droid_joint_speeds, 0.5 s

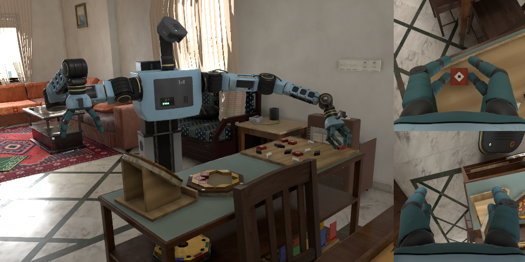R joints 129 98 -104 112 -85 115 106, 337 -463 1061, 0 0 -100, 0 100 0, 112, tips 19 -66 131, 19 66 131, -19 66 131, -19 -66 131. L joints 81 73 -103 45 -45 48 -147, 546 635 883, 59 -11 -80, -19 -98 -1, 29, tips 19 23 131, 19 -23 131, -19 -24 131, -19 24 132. Torso joints 674. Base. Camera 1610 -652 1342, -87 44 -24, 46 89 -4

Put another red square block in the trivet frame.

[0.00, 0.00, 0.00, 0.00, 0.00, 0.00, 0.00, 0.00, 0.000, 0.000, 0.000, 0.000, 0.000, 0.000, 0.000, 0.000, 0.000, 0.000, 0.000, 0.000, 0.22, 0.23, -0.09, 0.65, -0.48, -0.19, 0.63, 0.73, 0.000, 0.000, 0.000, 0.000, 0.000, 0.000, 0.000, 0.003, -0.001, 0.000, -0.003, -0.001, 0.000, 0.000, 0.000, 0.000]
